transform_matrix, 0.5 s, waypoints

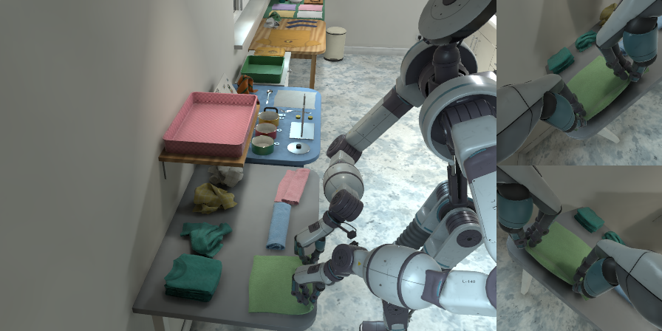R 417 220 791, -3 0 -100, 98 18 -3, 0, tips 21 46 154, 30 67 155, 6 62 155. L 413 380 791, -3 1 -100, -99 17 3, 0, tips 22 -45 155, 31 -65 156, 6 -63 155. Base. Camera 456 1285 1892, 13 -82 -56, -99 -15 -1
right matrix: -0.181 0.983 -0.026 0.417 0.983 0.181 -0.005 0.220 0.000 -0.026 -1.000 0.791; gripper: 0.000; thumb: 0.021 0.046 0.154; index: 0.030 0.067 0.155; middle: 0.006 0.062 0.155
left matrix: -0.165 -0.986 -0.026 0.413 -0.986 0.165 0.007 0.380 -0.002 0.027 -1.000 0.791; gripper: 0.000; thumb: 0.022 -0.045 0.155; index: 0.031 -0.065 0.156; middle: 0.006 -0.063 0.155
base: 0.000 0.000 0.000

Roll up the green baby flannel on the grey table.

right matrix: -0.181 0.980 -0.082 0.418 0.983 0.181 -0.010 0.220 0.005 -0.082 -0.997 0.785; thumb: 0.023 0.059 0.150; index: 0.029 0.059 0.153; middle: 0.006 0.057 0.153
left matrix: -0.165 -0.983 -0.083 0.414 -0.986 0.165 0.006 0.380 0.008 0.083 -0.996 0.785; thumb: 0.022 -0.060 0.151; index: 0.030 -0.055 0.153; middle: 0.006 -0.060 0.153
